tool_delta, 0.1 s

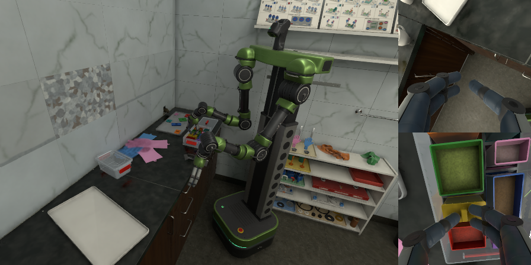R -4 794 1504, 2 100 -1, 94 -2 -35, 13, tips 0 -16 144, 12 15 146, -12 15 146. L 5 717 821, -29 84 -46, -7 47 88, 12, tips 0 15 145, 12 -14 147, -12 -14 146. Base. Camera 866, 3 46 89, 100 -6 0

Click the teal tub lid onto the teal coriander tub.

R507490484500500504502t500499501i500501500m500502500 L500500500t500500500i500500500m500500500
